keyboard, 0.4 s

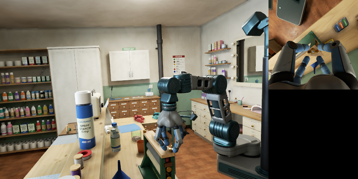R 139 317 637, 0 100 0, -95 0 -31, 40, tips 0 -31 156, 33 0 156, 0 29 156, -30 0 156. Base. Camera 564, -1 10 99, 100 6 0

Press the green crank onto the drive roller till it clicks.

> d6 r27 w33 k1 q3 j6 z15 thumb 0 -1 0 index 0 0 1 middle 0 2 0 ring -1 0 1
